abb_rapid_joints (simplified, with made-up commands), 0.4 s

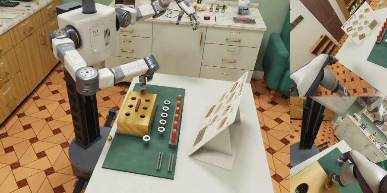R joints 82 23 -89 97 116 -73 -68, 404 21 965, 0 0 -100, -73 68 0, 32, tips 20 26 124, 24 74 125, 6 74 125, -10 40 66, -22 39 59. L joints -2 82 43 122 87 -96 26, 401 424 1194, 0 0 -100, -100 0 0, 96, tips 15 12 123, 21 -106 124, 4 -106 125, -13 -107 122, -28 -104 102. Torso joints 717. Base. Camera 1189 -981 1810, -50 64 -58, 78 62 2
T_ROB_R: MoveAbsJ [81.7,23.0,-89.3,97.4,116.0,-72.9,-68.5], v10, fine, tool0;
T_ROB_R: g_MoveTo 32.4;
T_ROB_R: Set_thumb [20.3,26.3,123.8];
T_ROB_R: Set_index [24.3,73.7,125.0];
T_ROB_R: Set_middle [6.3,73.8,125.0];
T_ROB_R: Set_ring [-9.9,40.0,65.7];
T_ROB_R: Set_little [-21.6,39.0,59.2];
T_ROB_L: MoveAbsJ [-2.4,82.4,43.1,121.7,86.7,-96.0,26.5], v10, fine, tool0;
T_ROB_L: g_MoveTo 96.0;
T_ROB_L: Set_thumb [15.0,12.0,123.1];
T_ROB_L: Set_index [21.1,-105.6,124.2];
T_ROB_L: Set_middle [4.0,-106.2,125.3];
T_ROB_L: Set_ring [-12.6,-106.9,121.5];
T_ROB_L: Set_little [-28.2,-104.4,102.2];
Set_torso [717.4];
Set_base [0.0,0.0,0.0];

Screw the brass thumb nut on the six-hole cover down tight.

T_ROB_R: MoveAbsJ [81.0,24.0,-88.1,92.6,116.9,-76.7,-73.7], v100, fine, tool0;
T_ROB_R: g_MoveTo 37.7;
T_ROB_R: Set_thumb [14.6,20.8,123.5];
T_ROB_R: Set_index [24.2,74.6,125.0];
T_ROB_R: Set_middle [6.3,74.5,125.0];
T_ROB_R: Set_ring [-10.0,39.9,65.7];
T_ROB_R: Set_little [-21.4,39.1,59.2];
T_ROB_L: MoveAbsJ [-2.5,82.2,43.1,121.6,86.7,-96.0,26.2], v10, fine, tool0;
